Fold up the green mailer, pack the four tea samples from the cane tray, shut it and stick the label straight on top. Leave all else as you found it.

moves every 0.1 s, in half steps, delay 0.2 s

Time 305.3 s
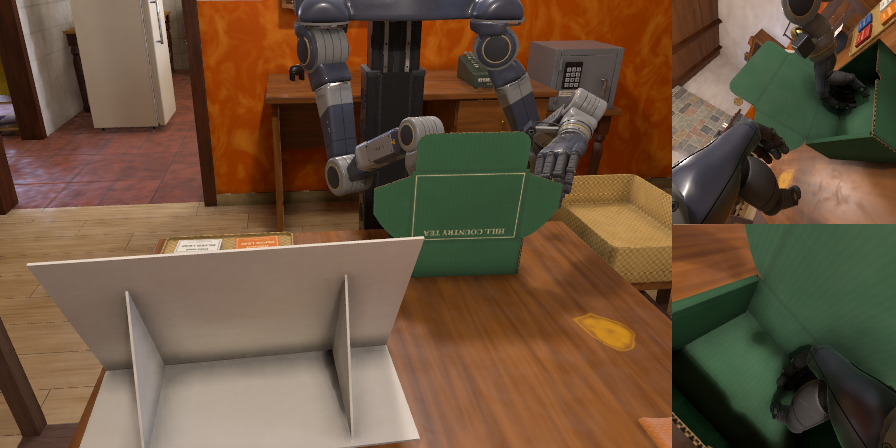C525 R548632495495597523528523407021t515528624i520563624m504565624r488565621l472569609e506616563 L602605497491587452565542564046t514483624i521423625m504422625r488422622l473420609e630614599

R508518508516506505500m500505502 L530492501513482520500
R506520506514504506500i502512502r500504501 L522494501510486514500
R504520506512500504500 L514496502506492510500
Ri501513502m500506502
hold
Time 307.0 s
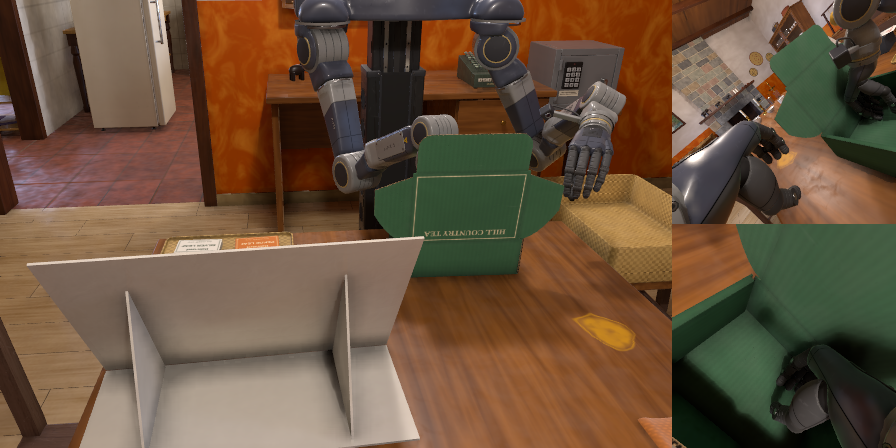C525 R549632495493594534520535408023t515527624i521564625m504566625r487568622l472569609e510612558 L611602498479590461542544579046t514483624i521423625m504422625r488422622l473420609e633612600

Ri502520502 L496500450500506500500
L490500430500510500500
L474502439500508500500
Ri502521502r500499500 L455500463500504500500
L450500494
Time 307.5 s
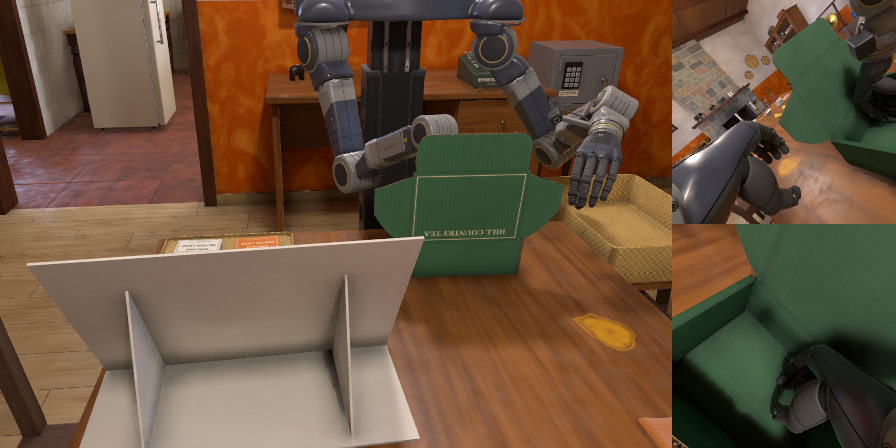C525 R549632495492594534520535408023t515527624i521564625m504566625r488568622l472569609e510612558 L610602486477590463546544577046t514483624i521422625m504422625r488422622l472420609e638608591

Ri501522503m500508503 L459500519
L463502539e485516527
Rm499507502 L470502553i502496501
Ri503521502 L476504555i502496501
Rm499505501 L476504551i502497501
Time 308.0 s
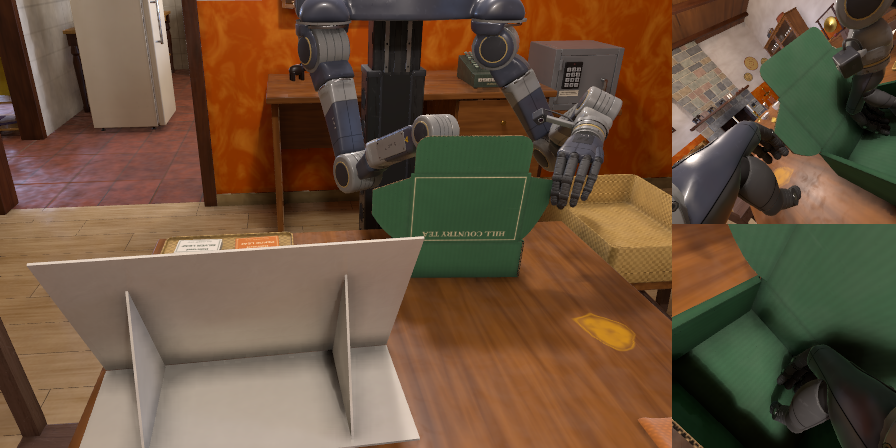C525 R549631495493594534520535408025t515527624i520566626m504568626r488567622l472569609e510612557 L601601489477590462546545577045t514483624i520425625m504422625r488422622l473420609e637609590

Ri503520501 L467500543
R500524508506500502500r499500500 L457498533
Rm500504501 L451500520
Ri503519502m500503501 L446500508
L450500498i500500499
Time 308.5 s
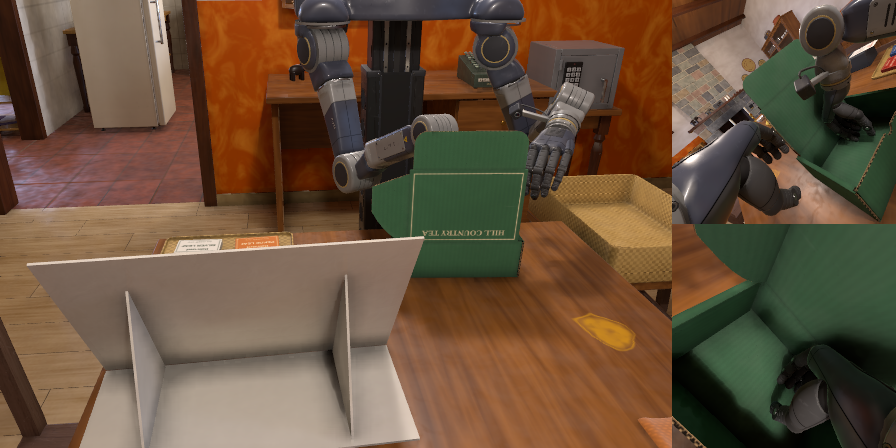C525 R549632495493594534520534408026t515527624i521567625m504569626r487567622l472569609e510612557 L592602501477590462546544577047t514484624i522421626m504422625r488422622l473420609e628615598

Ri503518502m500502501 L460500491i500500499
L476500499i499501499m500499500
L497502516i499501500e492504514
Rm499501501 L511502538
L516500552
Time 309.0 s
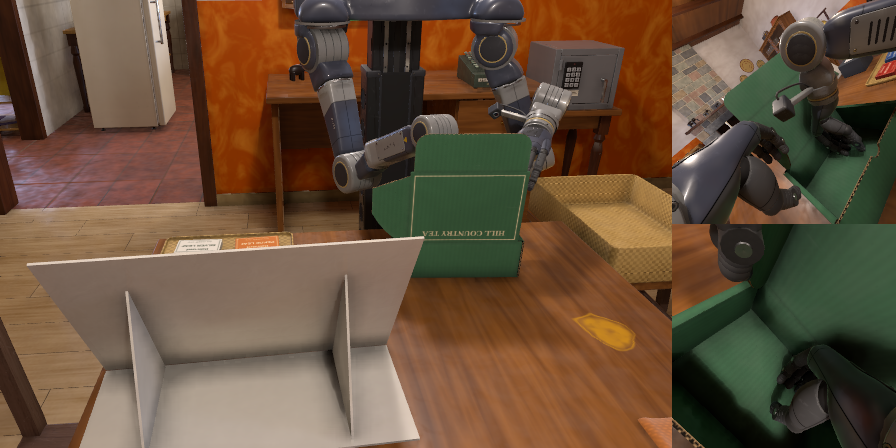C525 R549632495493594534520534408025t515527624i521567625m504568625r487567622l472569609e510612557 L582602501477590463547544577046t514484624i521422625m504423625r488422622l473420609e625616595

L516500550
Ri503518502m500501501 L513500540
Ri503517503 L509500524
Rm500500501 L504502510
hold
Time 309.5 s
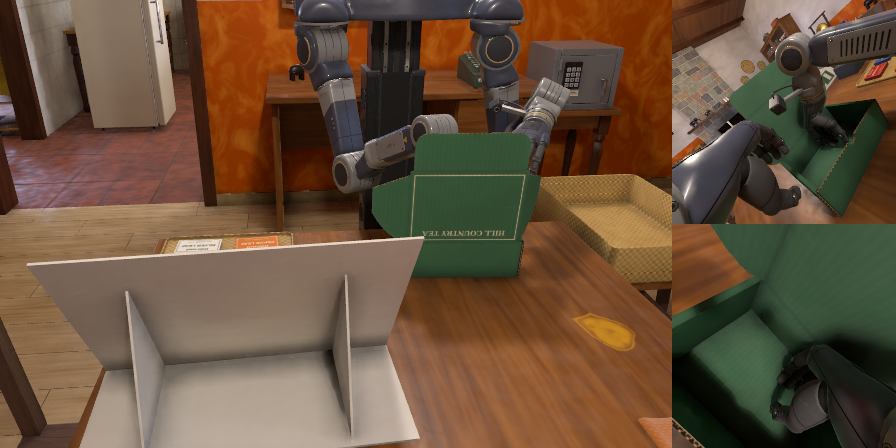C525 R549632495493594534520534408025t515527624i521567625m504568626r487567622l472569609e510612557 L585602513477590462546544577046t514484624i521423625m504422625r488422622l473420609e613620605

hold
R500522510506498502500i502518502
R498510514502496502500 L502500502
R497492518498494500500 L504500504
R495460522490492496500i502515501m500499499 L508498508
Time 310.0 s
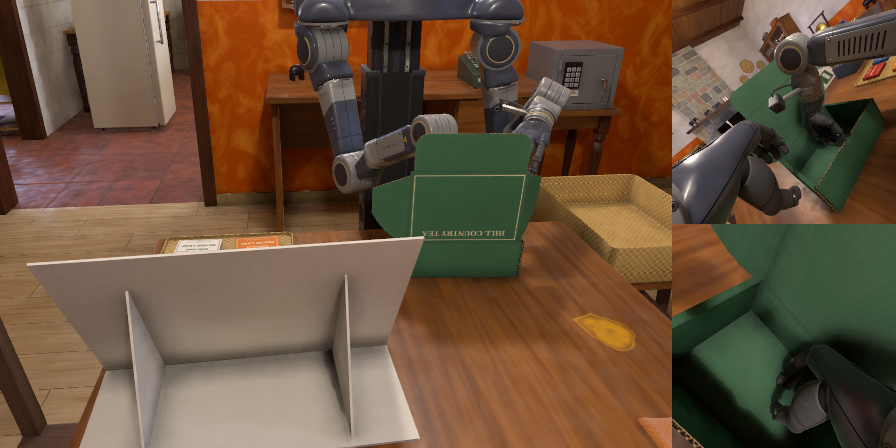C525 R549631495493594533520534408025t515527624i521567626m504567626r487567622l472569609e510612557 L586602514477590463547544577046t514484624i521423625m504422625r488422622l473420609e611621606

R491426524480490495500i501508500 L510498514
R485412527474488493500i499489498 L513498516
R479420529474486491500t500489500i498496498m500511500r501510500l500511500 L511498516
R469438525474486491500i498498498 L506500510
R461456521474484489500r500509500 L504502506
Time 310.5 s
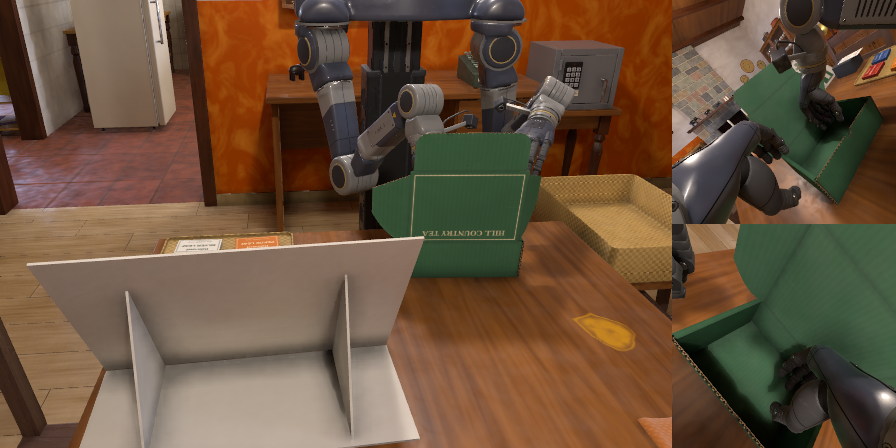C525 R547616500496599516530516406030t515527624i522576627m504567626r487567622l472570609e508614560 L589602516477590463547544577046t514484624i521423625m504422625r488422622l473420609e608621607

R455476519474482487500
R449488520473482485500 L500500504
R447494520473482485500
R445496518473484485500
R445498518476484487500
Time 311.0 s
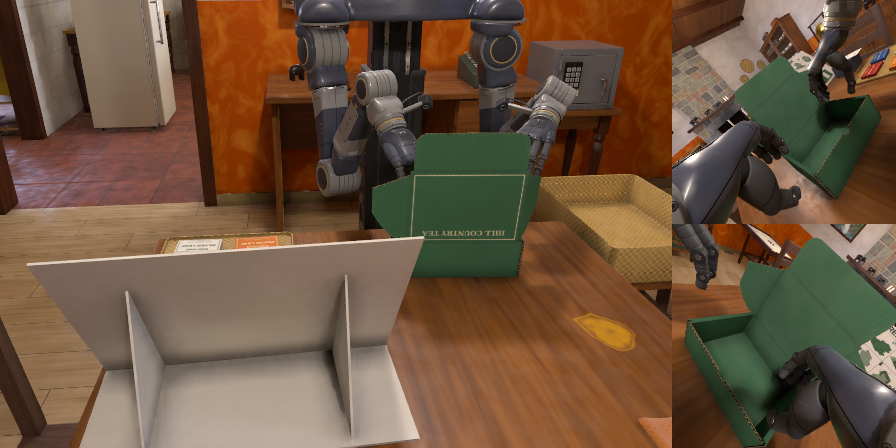C525 R536607505508599490545488412046t515516624i521578625m504577626r487578622l472580609e499620571 L590602517477590463547544577046t514484624i521423625m504422625r488422622l473420609e605622607

R447498518476482487500 L498500500t501496500i500504500m500504500r500505500l500505500
R448496512478484487500 L492500498504498498500t501489500i500511500m500511500r500511500l500506500
R450496508480488489500 L484502495510494496500t501493500i500503500m500501500r500505500
R454494501486492492500 L474504491514492494500t500499500i500501500m500501500r500503500l500503500
R456494493492496496500 L466504487518490491500t500498500i500504500m500504500r500503500l500505500
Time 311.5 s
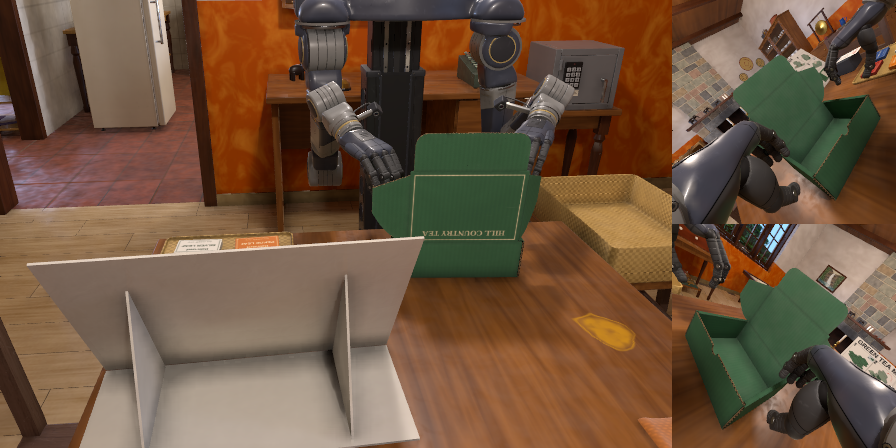C525 R521605508524592470554462425046t515516624i521578625m504577626r487578622l472580609e490623593 L589602517478591465546541578033t515477624i521430625m504429625r488429622l473425609e607621607

R458494487496496498500 L457504481524486491500i500504500m500505500l500505500
R460494485 L451504480528482489500i500504500m500505500
R461494483 L447504478528482489500t500493499i500503500m500501500
R461494483 L445504478526482489500t501484496i500509498m500504499
R461492483 L447506478526482489500t500499500i500501500m500501500
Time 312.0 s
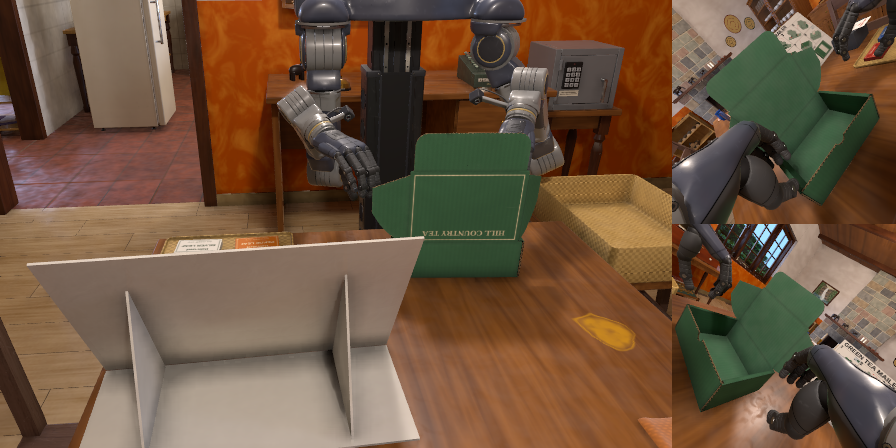C525 R510604504528590466556456430046t515516624i521578625m504577626r487578622l472580609e492623592 L578604512491598484538518591026t516474624i521433625m504433625r488433622l473431609e629614590

R461492483 L449510478528482489500t499505501i500498500e483450393
R467494479 L453520478528482491500e471458411
R477494475 L461532475528482493500e464470435
R485496470 L471546471528480493500
R493498466 L479560469528480493500
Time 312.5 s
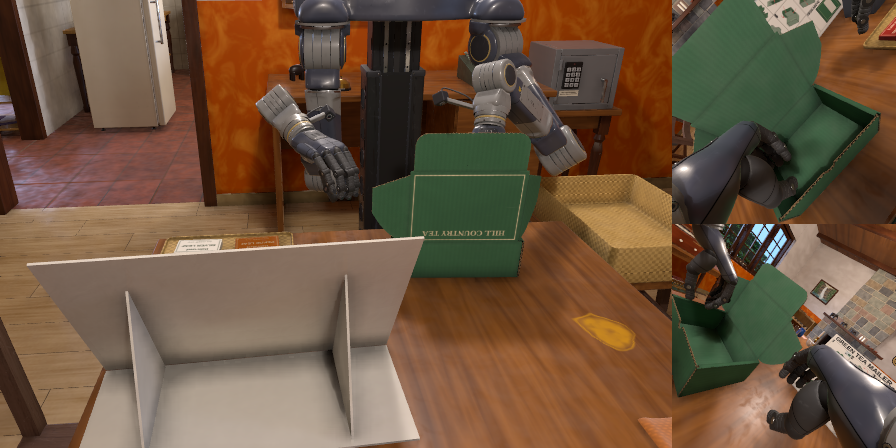C525 R500602499528590466556456430046t515516624i521578625m504577626r487578622l472580609e492622581 L565608506501599510522490597023t515472624i521434625m504434625r488433622l473431609e627600559

R499498464 L485568470526482495500
R501498466 L489570472522484497500
R501498476 L493562482516488499500
R502498488 L498548490508494500500
R502498498 L500538498504498500500
